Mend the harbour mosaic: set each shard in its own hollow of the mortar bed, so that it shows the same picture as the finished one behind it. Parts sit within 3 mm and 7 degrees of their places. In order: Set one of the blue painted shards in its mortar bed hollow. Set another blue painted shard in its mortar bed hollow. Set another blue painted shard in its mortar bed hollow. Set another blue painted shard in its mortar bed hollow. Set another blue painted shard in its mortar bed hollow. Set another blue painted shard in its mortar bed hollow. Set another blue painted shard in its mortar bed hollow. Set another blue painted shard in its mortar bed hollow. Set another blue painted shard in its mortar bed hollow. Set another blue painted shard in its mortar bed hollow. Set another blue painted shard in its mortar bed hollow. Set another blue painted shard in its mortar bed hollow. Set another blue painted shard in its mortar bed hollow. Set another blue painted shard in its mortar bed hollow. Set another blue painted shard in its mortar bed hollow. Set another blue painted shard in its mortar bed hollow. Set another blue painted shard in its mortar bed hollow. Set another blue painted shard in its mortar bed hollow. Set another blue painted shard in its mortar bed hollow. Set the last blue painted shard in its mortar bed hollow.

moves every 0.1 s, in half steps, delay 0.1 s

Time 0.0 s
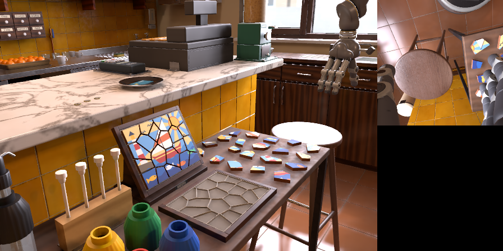C519 R647568560500600500417500445152t500408676i530590678m500590678r470590678e663422500

hold
Ri500503499r500503499
Ri500513494r500513494
Ri500520490r500520490
Ri500528483r500528483
Ri500522485r500522485
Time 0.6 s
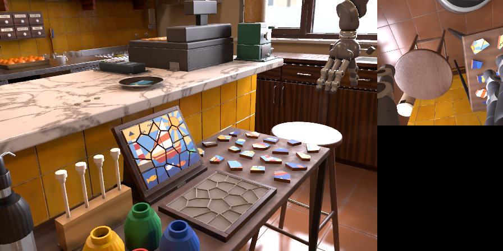C519 R647568560500600500417500445152t500408676i530606671m500590678r470606671e663422500

Ri500512491r500512491
Ri500506495r500506495
Ri500503497r500503497
hold
Ri500502498r500502498 B503500506
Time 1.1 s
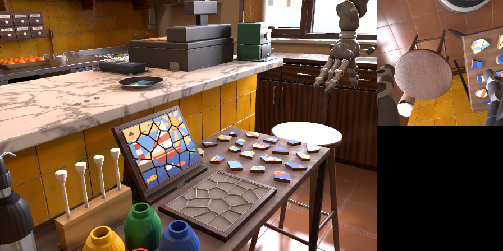C519 R647568560500600500417500445152t500407676i530623659m500590678r470623659e663422500

Ri500504496r500504496 B510500520
B520501538
R494502502 B528501552
B532502558
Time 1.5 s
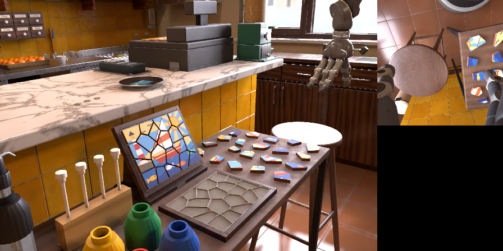C519 R638568561500600500420500440152t500407676i530622660m500590678r470622660e656422502

R498500500 B531502558
B526501550
B519501535
B510500519
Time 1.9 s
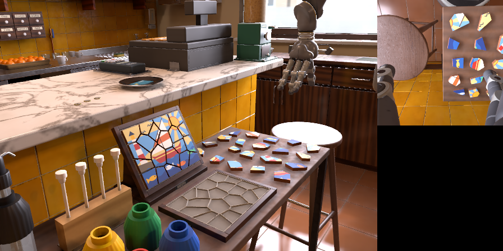C519 R604568563500600500433500426152t500407676i530622660m500590678r470622660e633422509

R504498500
R506498500
hold
hold
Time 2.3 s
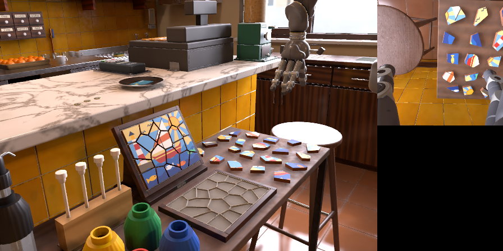C519 R602568563500600500434500425152t500407676i530622660m500590678r470622660e632422509

hold
hold
R496490496498500498500
R487480489496500496500
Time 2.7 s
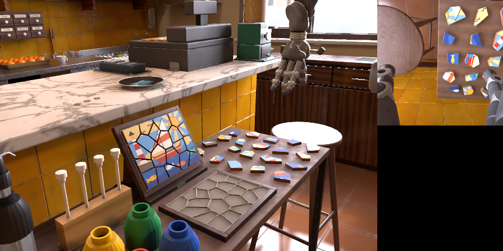C519 R602568563500600500434500425152t500407676i530622660m500590678r470622660e632422509

R476464478494500494500
R464446467493500491500
R451426456489500487500
R442412445487498485500
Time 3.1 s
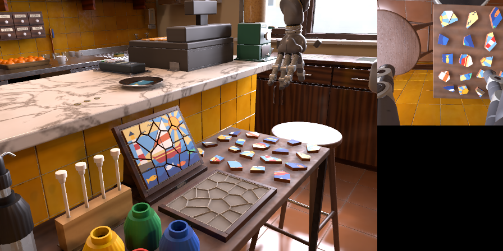C519 R597560559504600496434500425152t500407676i530622660m500590678r470622660e630419504

R436406441485498483500
R435406437485500483500
R432406439485500483500
R432406439483500483500
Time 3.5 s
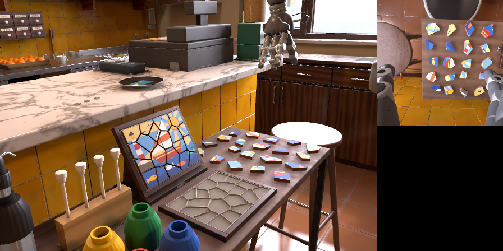C519 R582537544517597486435500424152t500407676i530622660m500590678r470622660e625415493

R440406445485500483500
R451410454487500485500
R463422465489500489500
R474438476491500491500
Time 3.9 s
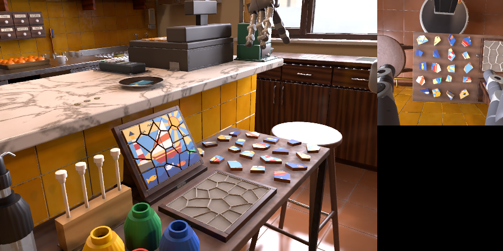C519 R570517533527593477435500424152t500407676i530622660m500590678r470622660e621415491

R485458487
R494476496496500496500
R500488500
hold
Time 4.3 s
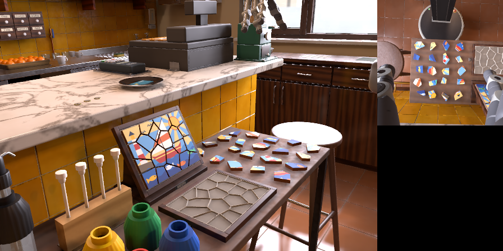C519 R567509530531592474435500424152t500407676i530622660m500590678r470622660e620415490

hold
hold
hold
R500506500
R500516500e500516498
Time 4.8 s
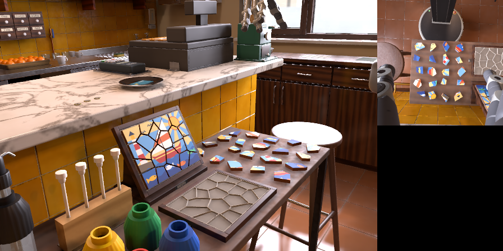C519 R567508530531591474435500424152t500407676i530622660m500590678r470622660e620416491

R500528500e502530498
R500536500e502538498
R500544500e500540500
R500552500e498542502
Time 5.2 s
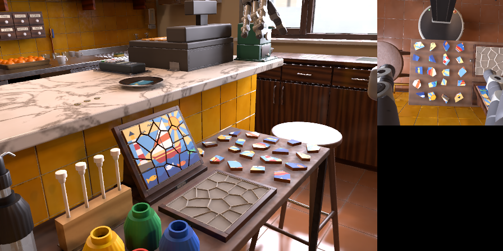C519 R567516530531591474435500424152t500407676i530622660m500590678r470622660e620423491

R500546500e500540500
R500540500e502540498
R500538500e502540498
R500540500e502540498
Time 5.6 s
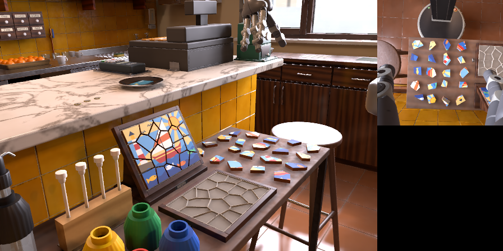C519 R567525530531591474435500424152t500407676i530622660m500590678r470622660e620430491

R500542500e502540500
R500538500e502540498
R502538500e502540498
R500540500e502540498
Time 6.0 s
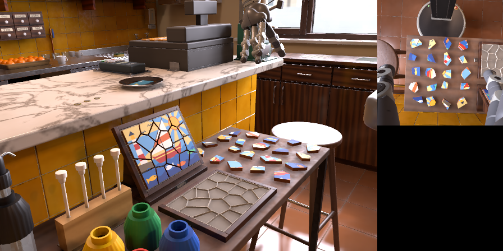C519 R567534530531591474435500424152t500407676i530622660m500590678r470622660e620439491

R500542500e500540500
R500540500e500540500
R500540500e500540498
R500540500e500540498
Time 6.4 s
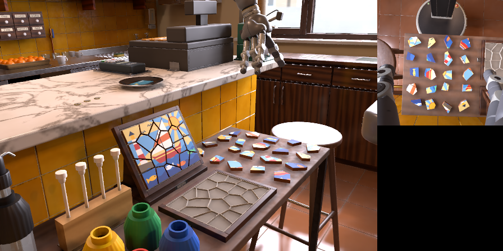C519 R567544530531591474435500424152t500407676i530622660m500590678r470622660e619450491

R500540500e502540500
R500538500e502540500
R500536500e502540498
R500530500e502538496
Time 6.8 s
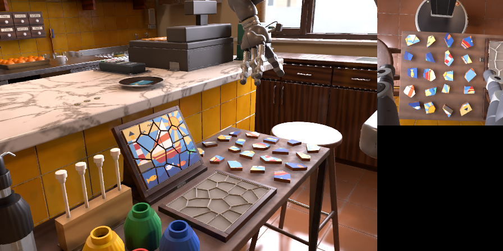C519 R567553530531591474435500424152t500407676i530622660m500590678r470622660e620459491

R500520500e502528496
hold
hold
hold
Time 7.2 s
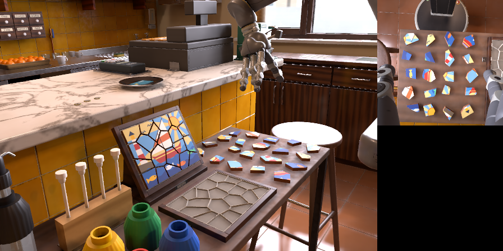C519 R567556530531591474435500424152t500407676i530622660m500590678r470622660e620463491

hold
hold
R497502490
R490504477
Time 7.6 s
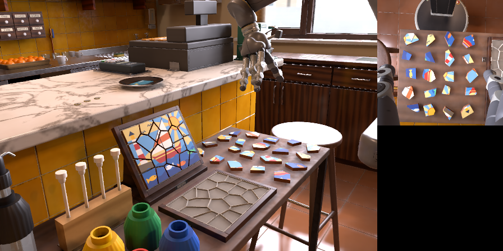C519 R567556530531591474435500424152t500407676i530622660m500590678r470622660e620463491

R477506458
R466510439
R456514416
R446514398
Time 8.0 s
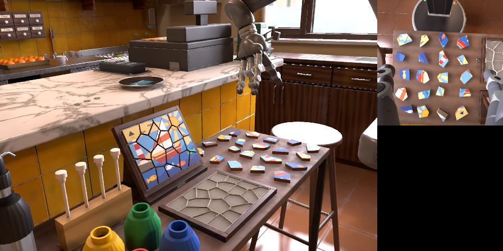C519 R562557522531591474435500424152t500407676i530622660m500590678r470622660e619462488

R440516387
R437518381500500502500
R435518379
R437518379
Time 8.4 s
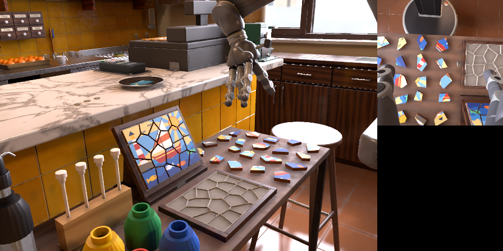C519 R549561498531591474435501424152t500407676i530622660m500590678r470622660e614463483

R437518381
R439516385
R444516397
R452516412
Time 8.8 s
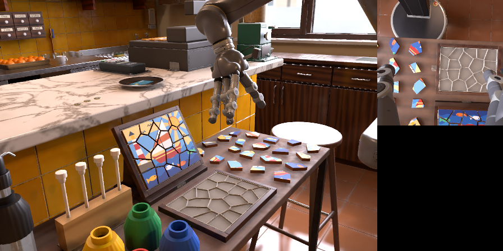C519 R534565468532591474435501424152t500407676i530622660m500590678r470622660e602467477

R465514435
R477510458
R488506479
R494504494
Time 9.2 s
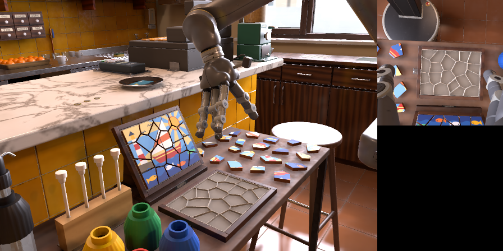C519 R527568456531591474435501424152t500407676i530622660m500590678r470622660e597470475

hold
hold
hold
R502502502t500508500i500503497m500492500r500503497
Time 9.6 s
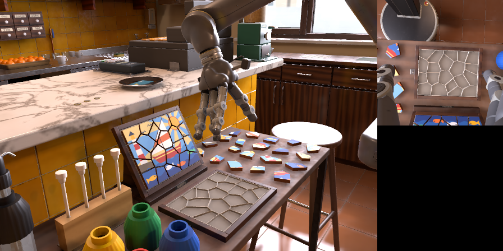C519 R526569455531591474435500424152t500407676i530622660m500590678r470622660e597470475

R504504502500502502500t500512500m500488500
R508506505502506502500t500511500m500489500
R512508507502508502500t500509499m500490499
R515514509504510504500t500507499m500489499
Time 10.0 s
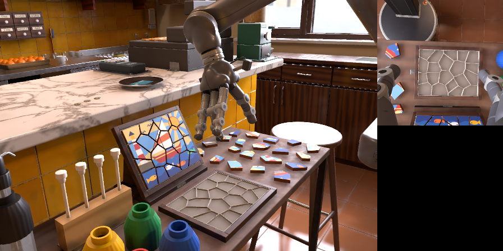C519 R527569456530592474434500425137t500418677i530621660m500579679r470621660e598469475

R517518511504514504500t500507500m500489500
R523520514504516504500t500507500m500488500
R525524516506518504500t500507500m500487500
R529526518506520506500t500508500m500488500
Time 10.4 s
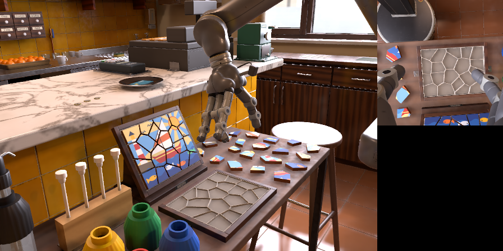C519 R531573458524593473426500432116t500426676i530621660m500566678r470621660e603466475

R533530521508524507500t500508499m500488500
R536532523508528505500t500508499m500488500
R538534523508528505500t500509500m500495500
R542534525510530505500t500509500m500495500
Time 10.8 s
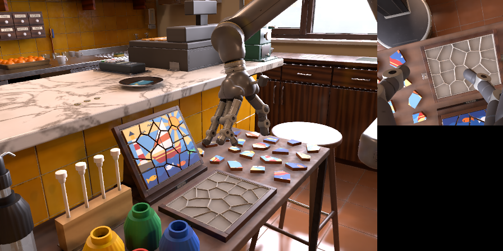C519 R538580462516595475415500447092t500435676i530621660m500551678r470621660e610462473

R544534525510532505500t500510500m500497500
R544534525510532505500t500510500
R542534525510530503500t500510500m500498500
R542534525510530503500t500501500m500496500
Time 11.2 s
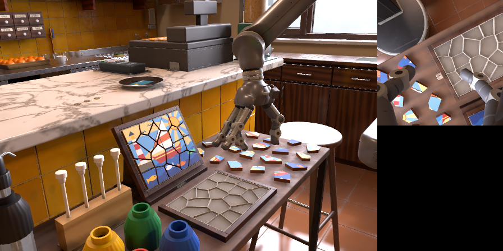C519 R548589469506598479404500472076t500447676i530621660m500546678r470621660e619458470

R542534525512532503500t500507500i500501499m500485498r500501499
R542534525512532501500t500501500i500504497m500498500r500504497
R540534523510530501500t500510499i500502498m500492499r500502498
R538536523510528501500t500502500i500504496m500508501r500504496
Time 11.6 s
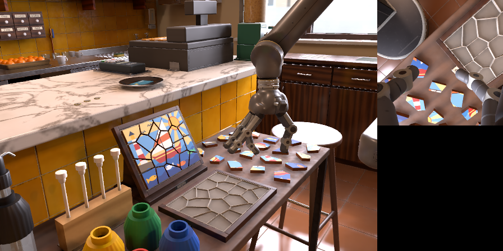C519 R556596474501599486400500493062t500451676i530620661m500537677r470620661e623456469

R536534523510526501500
R531532518508524499500
R527532516508522499500
R525530514508518499500
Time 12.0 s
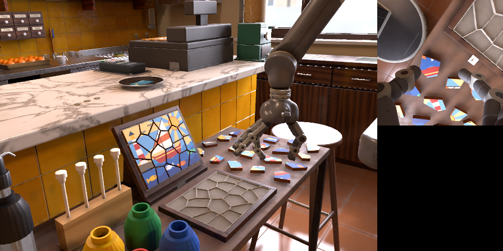C519 R565604479499600493401500516067t500454676i530624657m500544678r470624657e622456468

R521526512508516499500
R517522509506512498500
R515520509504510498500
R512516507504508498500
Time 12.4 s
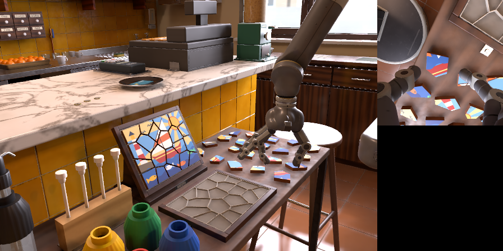C519 R569610481499600498404500527067t500454676i530624657m500545678r470624657e620457469

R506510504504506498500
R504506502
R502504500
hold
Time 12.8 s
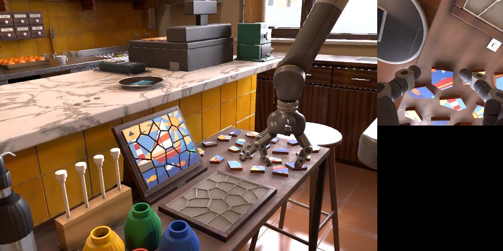C519 R570612482500600500405500530067t500454676i530624657m500545678r470624657e618458468

hold
R500496500
R500490500
R500486500500502500500
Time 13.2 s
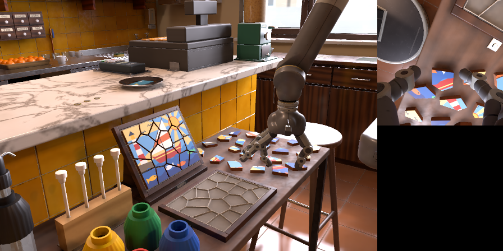C519 R570611482500600500405500530067t500454676i530624657m500545678r470624657e619457468

R500484502500504500500t500496500m500504500
R500484504500512500500
R502486506500524500500m500503500
R501492510500538500500
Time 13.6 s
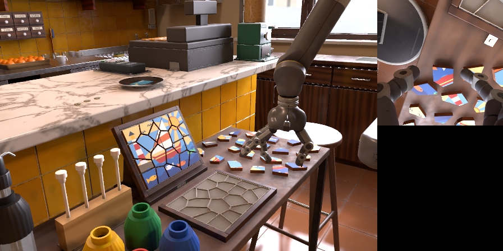C519 R570608483500600500407500537073t500451676i530624657m500548678r470624657e621456467

R501496514500552500500
R501498516500568500500
R501498518500578500500
R502502520500584500500
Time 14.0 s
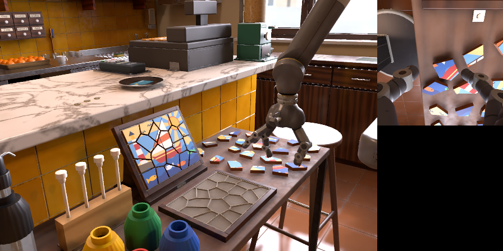C519 R571607486500600500438500579074t500450676i530624657m500548678r470624657e622456466

R502506522500586500500
R502508522500584500500
R500510520500580500500
R501512518500572500500
